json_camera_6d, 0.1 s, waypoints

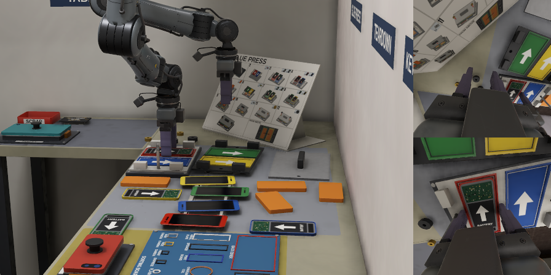R -108 30 1981, 1 97 25, -12 25 -96, 75. L 61 -119 2108, 1 97 25, -13 25 -96, 43. Base. Camera 556, -1 -97 -25
{"right": {"position": [-0.108, 0.030, 1.981], "rotation": [0.992, 0.020, -0.122, -0.123, 0.250, -0.960], "gripper": 0.075}, "left": {"position": [0.061, -0.119, 2.108], "rotation": [0.992, 0.021, -0.125, -0.127, 0.248, -0.960], "gripper": 0.043}, "base": [0.000, 0.000, 0.000]}

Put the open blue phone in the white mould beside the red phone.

{"right": {"position": [-0.104, 0.021, 1.969], "rotation": [0.992, 0.020, -0.122, -0.123, 0.250, -0.960], "gripper": 0.075}, "left": {"position": [0.060, -0.120, 2.107], "rotation": [0.991, 0.019, -0.135, -0.136, 0.238, -0.962], "gripper": 0.043}, "base": [0.000, 0.000, 0.000]}
